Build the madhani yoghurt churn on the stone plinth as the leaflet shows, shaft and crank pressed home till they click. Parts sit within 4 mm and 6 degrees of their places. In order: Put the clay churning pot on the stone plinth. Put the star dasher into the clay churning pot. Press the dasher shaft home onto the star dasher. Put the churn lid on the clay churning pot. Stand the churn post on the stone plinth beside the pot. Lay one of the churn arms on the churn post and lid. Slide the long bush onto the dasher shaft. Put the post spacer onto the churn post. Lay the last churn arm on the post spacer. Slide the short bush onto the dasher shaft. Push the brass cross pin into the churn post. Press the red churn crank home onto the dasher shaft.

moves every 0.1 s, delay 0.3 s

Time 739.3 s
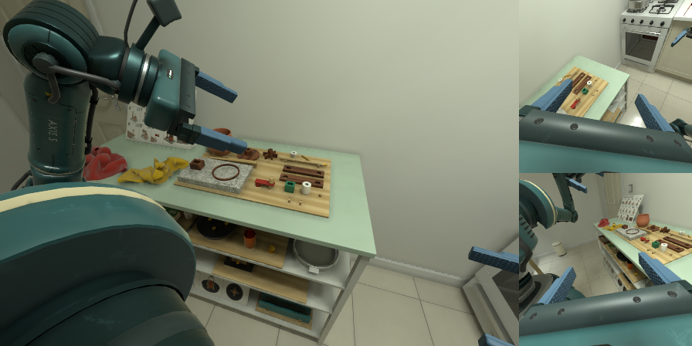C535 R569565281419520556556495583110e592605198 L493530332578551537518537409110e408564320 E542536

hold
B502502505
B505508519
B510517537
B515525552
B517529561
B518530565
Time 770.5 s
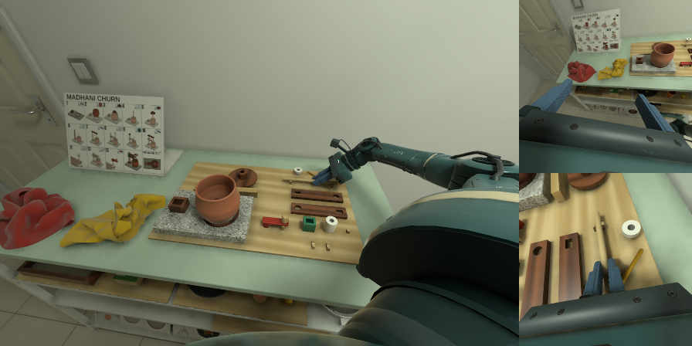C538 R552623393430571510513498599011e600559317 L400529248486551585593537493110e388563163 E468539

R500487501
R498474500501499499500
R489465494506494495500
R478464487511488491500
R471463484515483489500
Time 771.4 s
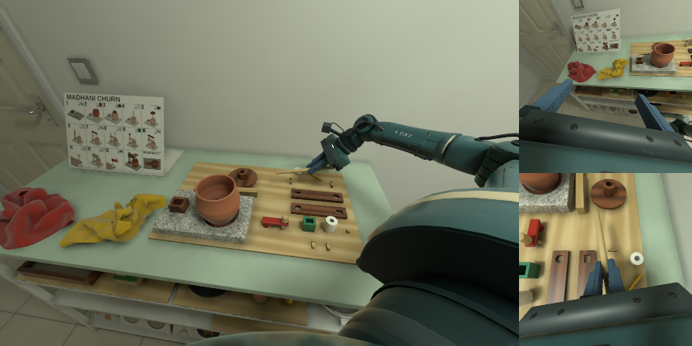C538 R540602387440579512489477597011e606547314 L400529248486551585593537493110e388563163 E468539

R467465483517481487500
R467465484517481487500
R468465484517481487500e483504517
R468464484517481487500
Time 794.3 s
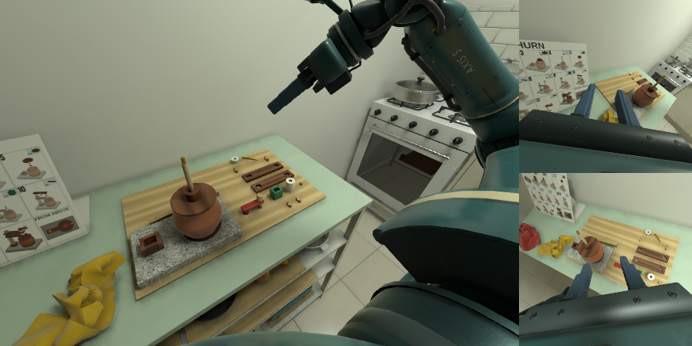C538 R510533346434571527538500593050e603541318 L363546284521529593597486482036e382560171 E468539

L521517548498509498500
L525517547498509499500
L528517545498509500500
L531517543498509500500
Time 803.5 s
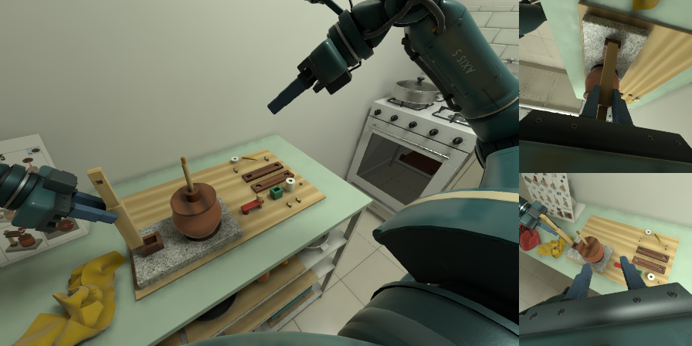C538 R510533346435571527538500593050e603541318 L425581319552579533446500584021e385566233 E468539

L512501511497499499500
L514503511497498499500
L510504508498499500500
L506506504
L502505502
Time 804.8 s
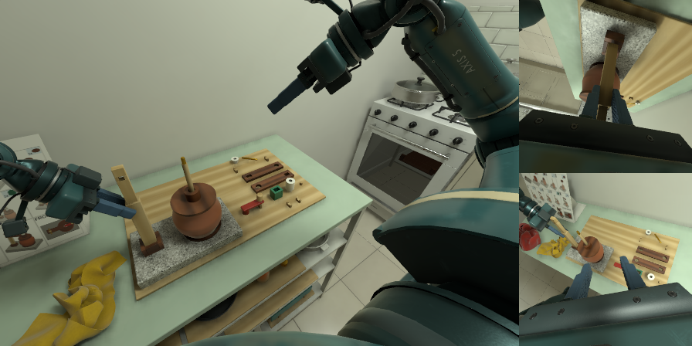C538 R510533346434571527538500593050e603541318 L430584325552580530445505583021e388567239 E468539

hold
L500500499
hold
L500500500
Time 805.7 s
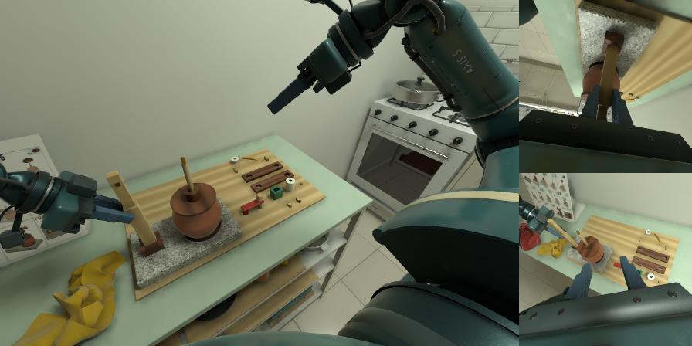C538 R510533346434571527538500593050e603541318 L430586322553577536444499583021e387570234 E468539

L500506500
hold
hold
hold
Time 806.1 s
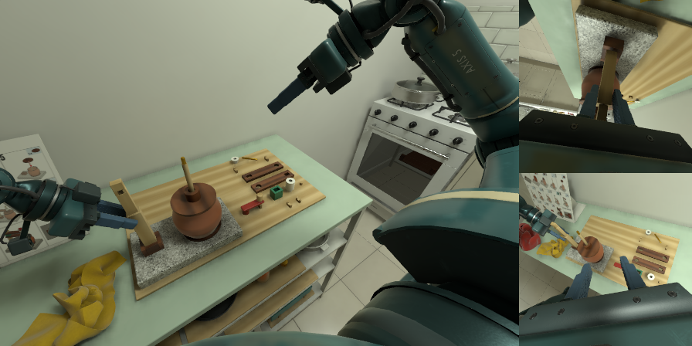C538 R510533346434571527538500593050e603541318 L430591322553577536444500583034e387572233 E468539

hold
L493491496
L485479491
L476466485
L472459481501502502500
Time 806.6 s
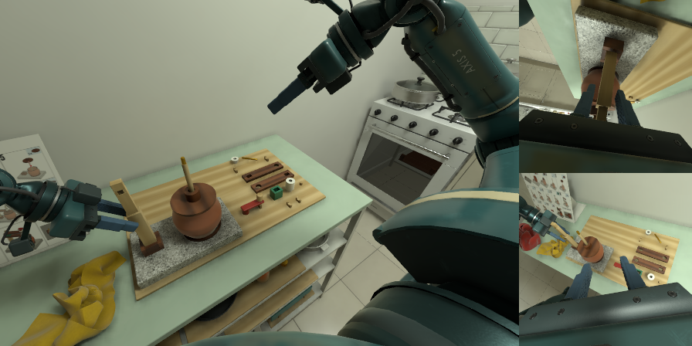C538 R510533346434571527538500593050e603541318 L429589322553577536444500583036e387571232 E468539

L474460478504508508500
R500501501500501500504 L479466477507515514500
R501506506499506500500 L484472479509520517500
R502512512498512500500 L487476480510521518500
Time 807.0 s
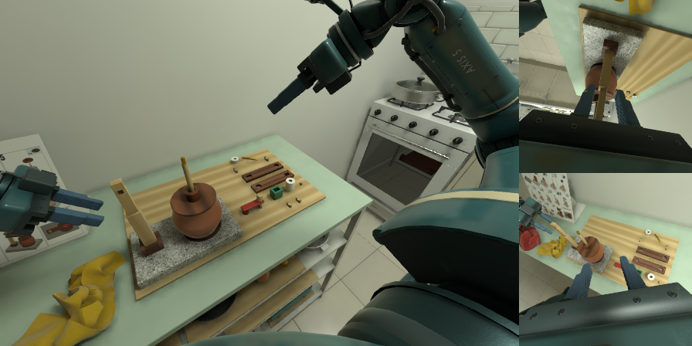C538 R510533346434571527538500593050e603541318 L418574314551578536448495585036e381563228 E468539

R503519520497520500500 L489479481510521518500
R503524525496526499500 L488480481510520518500
R504528527496528499500 L488481482510520518500
R504530528496529500500 L488481482510521518500
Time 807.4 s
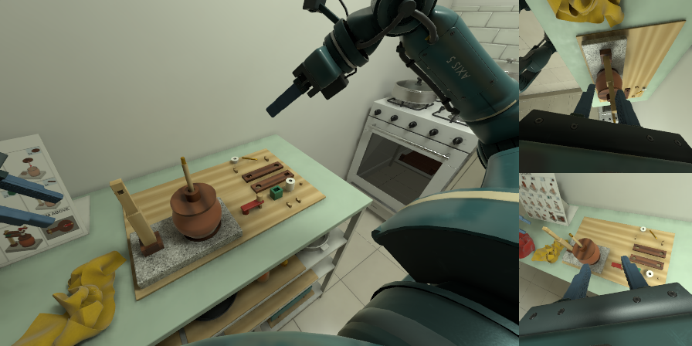C538 R510538351440572536553502585054e604541318 L412563305540585534480472594036e378555224 E468539

R505532528496530500500 L489481482510521518500
R506533528496530499500 L489482482510521518500
R506534527496530499500 L488483483510520518500
R506535526496531499500 L489483483510520518500e495485479
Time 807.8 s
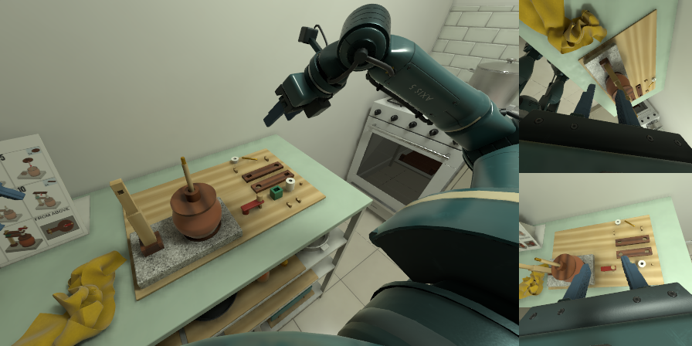C538 R512550363459575552583507555054e599545321 L408554297527589537518458589036e376550219 E468539

R506536526496531500500 L489483483510521518500e495485475
R506537526496530500500 L489484482510521517500e497491477
R506539525495530499500 L489485483510521517500
R506540524495530499500 L489486483510520518500
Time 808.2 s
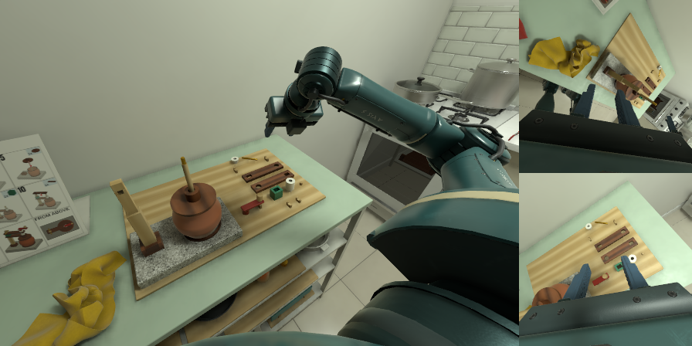C538 R514565374486579560599508513054e590551328 L403547289514588544555456571036e374545211 E468539

R505541524495530499500 L490486483511520518500
R505543523495530499500e471511510 L490487483510521518500
R505544522496530499500e473506509 L490488483510521518500
R505543522496529500500e472502509 L490488484510521517500
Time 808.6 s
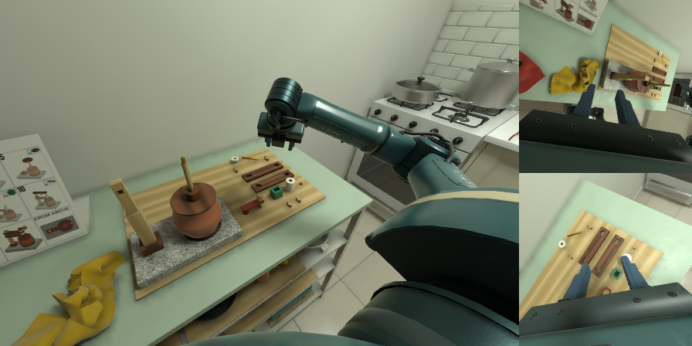C538 R517582385512583554595507468054e578559332 L398540282506583555583465544036e373543200 E468539

R504543522496528500500e468505508 L491489484510520517500
R503541520496527500500e466505507 L492490485509518516500e507500467
R502533515497521500500e471502506 L494492488507515513500e507500473
R501522510498514500500 L496495492505511509500e506499480
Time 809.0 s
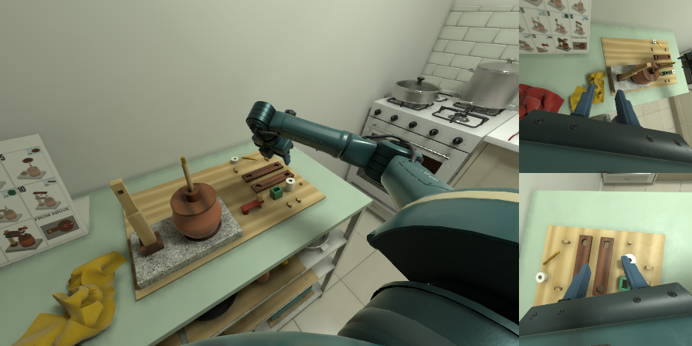C538 R519601395533586539572503431054e566561336 L394535275503576565598486512036e375543186 E468539

R501511505499507500500 L498497495e504497486
L499499498501501501500e502499495
R500501501
hold
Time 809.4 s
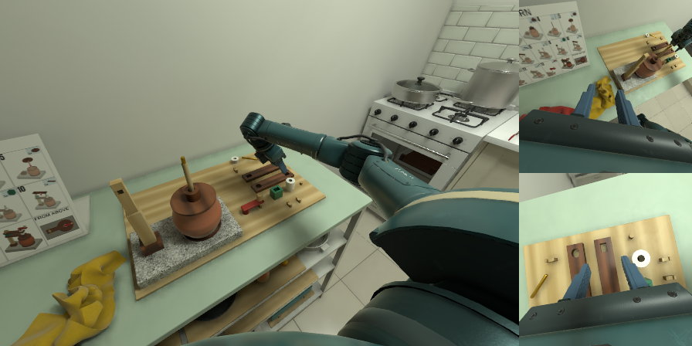C538 R520611399542587527555500416054e556562338 L393533271503571570600500496036e378542177 E468539

R500500500
R501501500
R504506503500501500500
R508512506
R511518508
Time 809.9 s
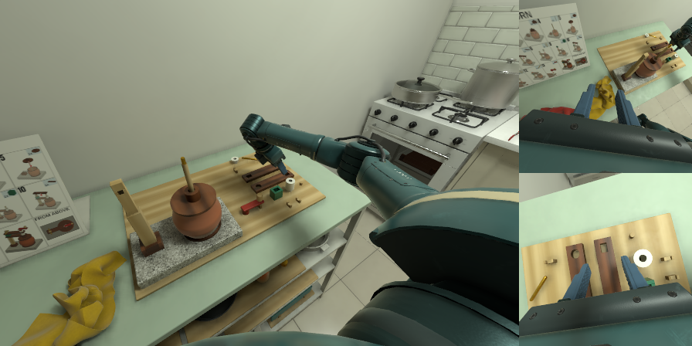C538 R520611399542587527555500416054e556563338 L392533271503571571600500496036e378543176 E468539

R512521508
R509520506
R505516503500500501500
R502510502
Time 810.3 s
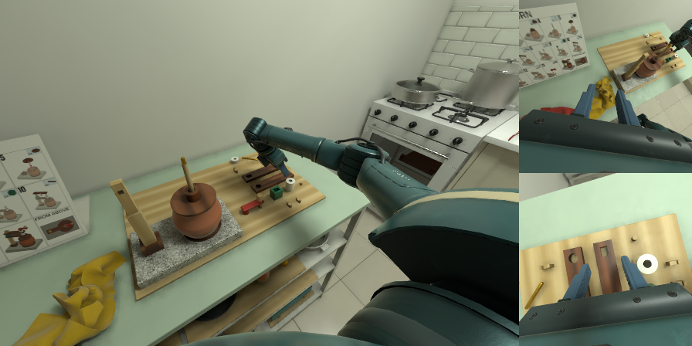C538 R524617402542587527554500416054e556564337 L392533271503571571600500496036e378543176 E468539

R501505501
hold
R500501500
R500500500500500500460
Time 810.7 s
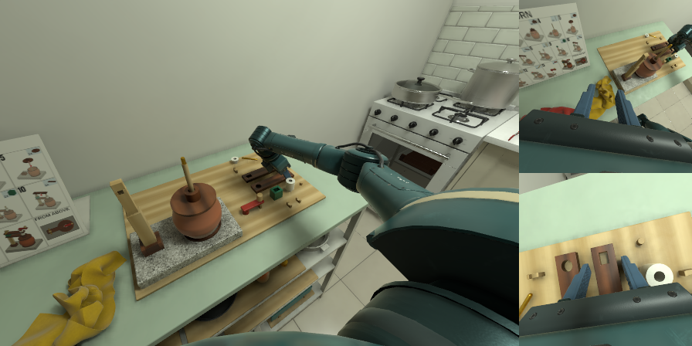C538 R526623403541587527554500416054e556566336 L392533271503571571600500496036e378543176 E468539

R500500500500500500460
R500500500500500500460
R500500500500500500460
R500500500500500500490
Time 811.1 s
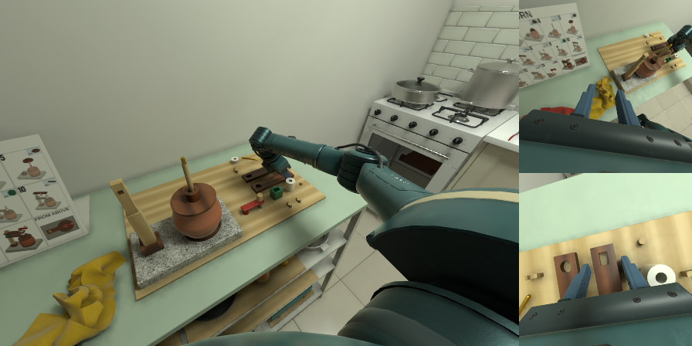C538 R526623403541587527554500416045e556566336 L392533271503571571600500496036e378543176 E468539

R500500500500500500490
R500500500500500500490
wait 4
R500487500
R498473499500498500500
R490462493500489500500
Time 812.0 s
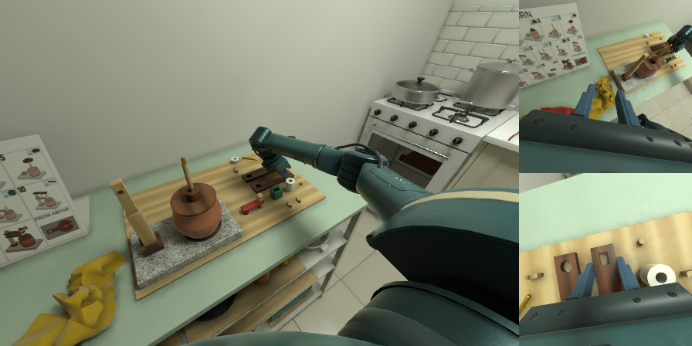C538 R526623403541587527554500416039e556566336 L392533271503571571600500496036e378543176 E468539

R480459486500479500500
R475463482500473500500
R474468481500471500500
R473473480500470500500
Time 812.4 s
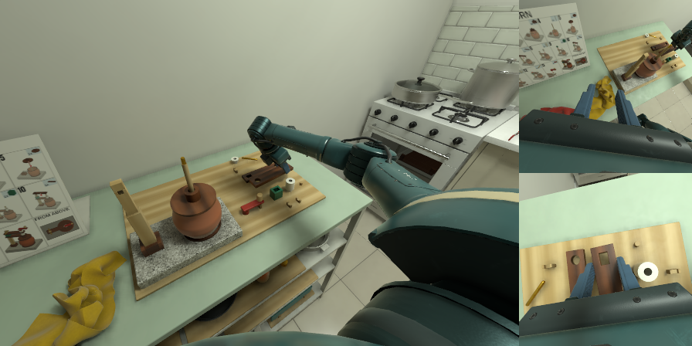C538 R521609400536587533567500425039e562561337 L392533271503571571600500496036e378543176 E468539

R472474480500470500500
R472474480500471500500
R472474479499471500500
R472475479499470500500
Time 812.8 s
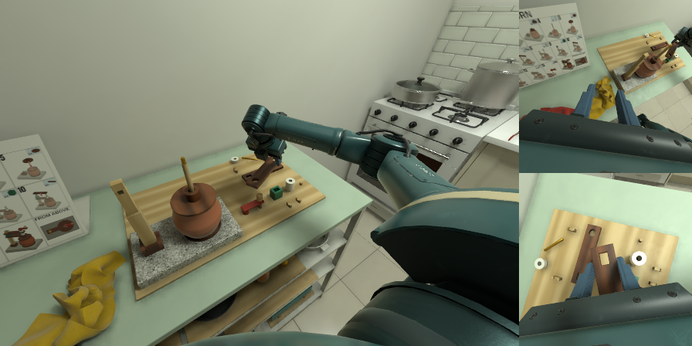C538 R510597392519587546592500461039e568557337 L392533271503571571600500496036e378543176 E468539

R472475479500470501500
R471474478500471501500
R471474477500471500500
R472475477500470500500
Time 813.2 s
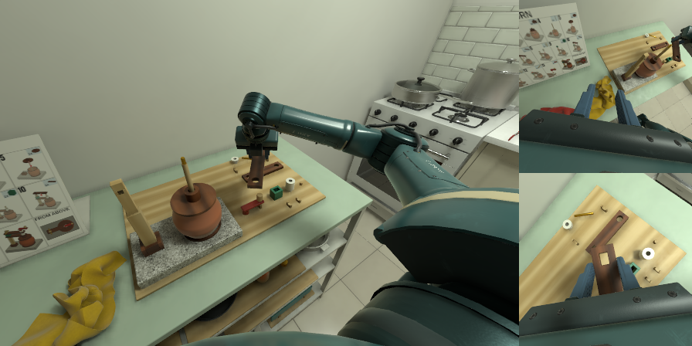C538 R498586383498587550600500504039e570554337 L392533271503571571600500496036e378543176 E468539

R472475477500470500500
R472475476499470500500
R472474476499471500500
R473474476500471501500
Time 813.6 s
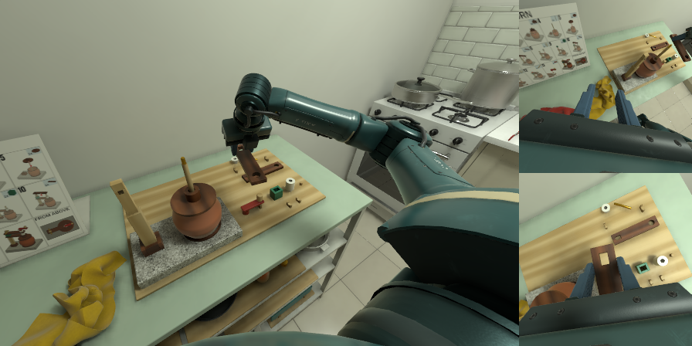C538 R486575373477587544589500546039e569551338 L392533271503571571600500496036e378543176 E468539

R473475475500470501500
R474475476500470500500
R474475475500471500500
R474476475500471500500
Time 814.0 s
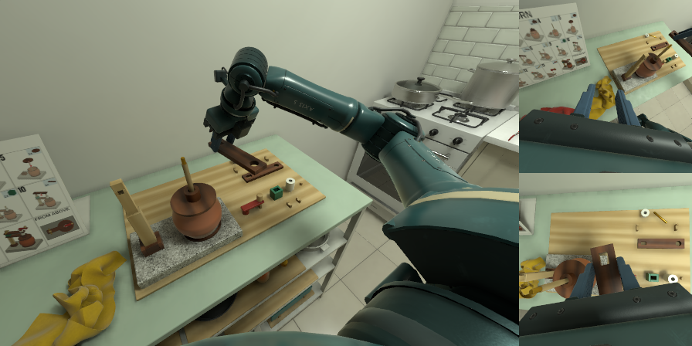C538 R474564362460587530561500579039e564547339 L392533271503571571600500496036e378543177 E468539

R474479474500470500500
R475484474500470500500
R476490475500471500500
R476495475500471500500
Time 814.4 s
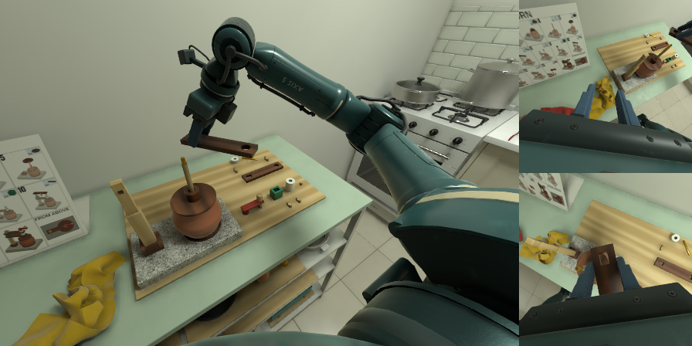C538 R463554351451587511521500598039e555544341 L392533271503571571600500496036e378543177 E468539

R476500474500470500500
R477504475499471500500
R479507477499474500500
R484507482500479501500
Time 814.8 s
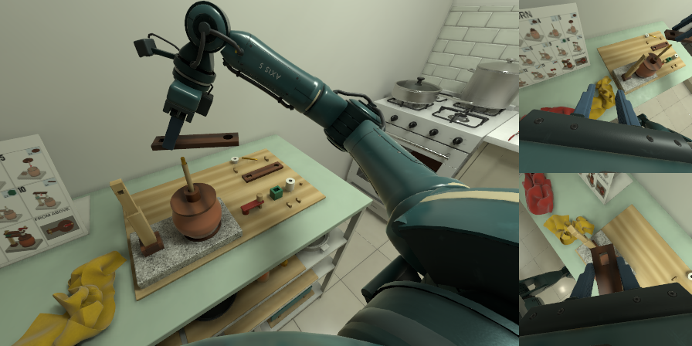C538 R453552340452587489478500597039e543543341 L392533271503571571600500496036e378543177 E468539

R489505487500485501500
R495502493500492500500
hold
hold
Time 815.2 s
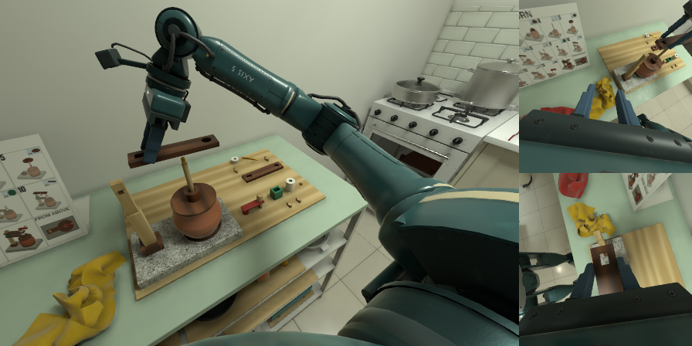C538 R445554332457587474448500585039e534544340 L392533271503571571600500496036e378543177 E468539

hold
R493500496
R486501491501500500500
R480502487
R479503487501501500500
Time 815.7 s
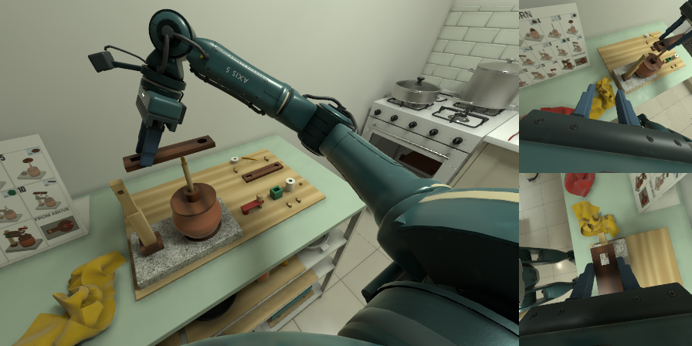C538 R445554332458587473446500584039e532544340 L392533271503571571600500496036e378543176 E468539

R484506490
R490507493501500500500
R495508496
R498508499
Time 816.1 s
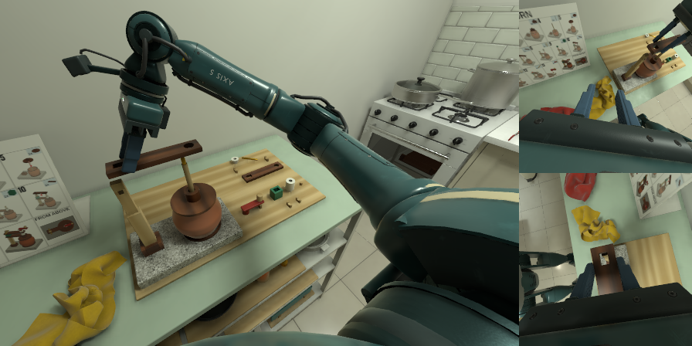C538 R437556327458587474447499584039e526544338 L392533271503571571600500496036e378543177 E468539

R500508500
R501507500
R500506500
R500506500
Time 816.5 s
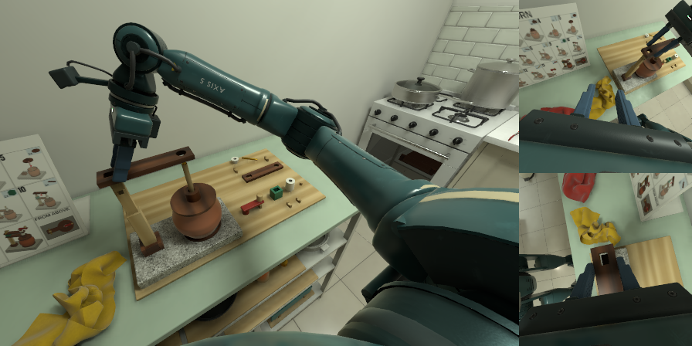C538 R435559325458587475446499584039e525545338 L392533271503571571600500496036e378543176 E468539

R500504500
hold
hold
R500508500
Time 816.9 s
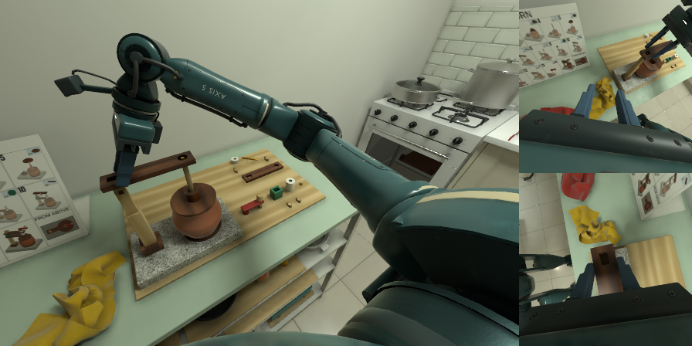C538 R435562325458587475446499584039e526547338 L392533271503571571600500496036e378543176 E468539

R500517500
R500526500
R500529500
R501531500
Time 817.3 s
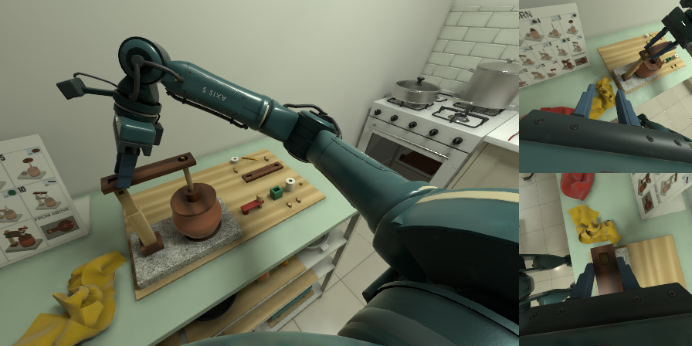C538 R435564325458587475446499584039e526549338 L392533271503571571600500496036e378543177 E468539

R500528500
R500522500
R500515500500500500515
R500508500
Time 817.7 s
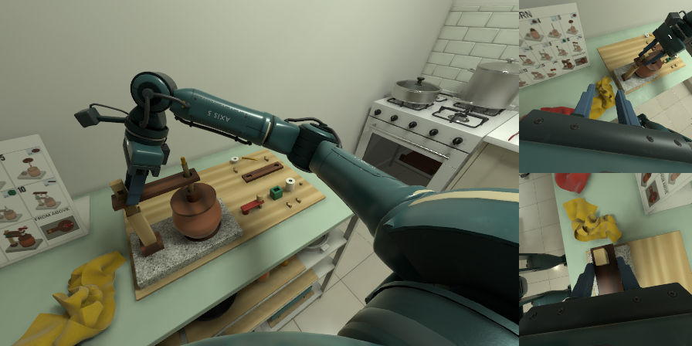C538 R435577325458587475446499584039e529555338 L392533271503571571600500496036e378543176 E468539

hold
hold
hold
hold
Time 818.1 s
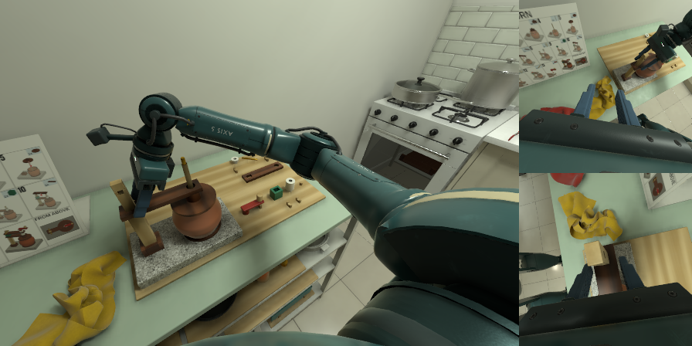C538 R435582325458587475446499584054e529557337 L392533271503571571600500496036e378543176 E468539

R500486500
R502472501500501500492
R514462508500506501500
R528460516500512502500
R540460524500516503500
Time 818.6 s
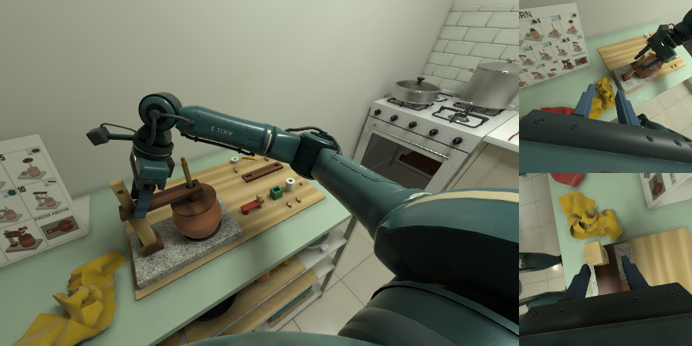C538 R435578325458587475446499584054e529555338 L392533271503571571600500496036e378543176 E468539

R547466528500519504500
R551483530500521504500
R553500530501522504500
R552518530500522504500
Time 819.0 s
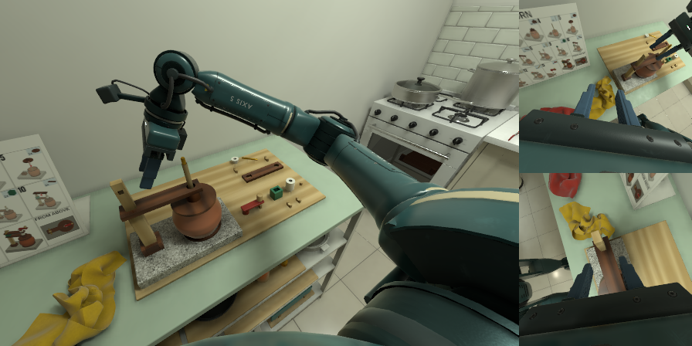C538 R448562333451586483463497593046e545549341 L392533271503571571600500496036e378543176 E468539

R550529529500521504500
R549535528500520503500
R549536528500520503500
R550535528500520504500
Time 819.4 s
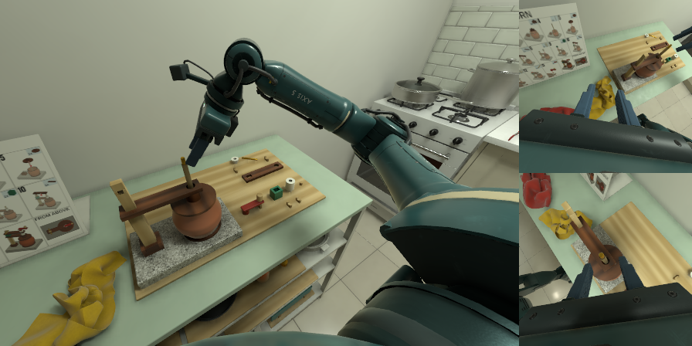C538 R470564346443582501495495600046e572553336 L392533271503571571600500496036e378543176 E468539

R550535528501520504500
R550535528501520504500
R550535528500520504500
R551535528500520503500
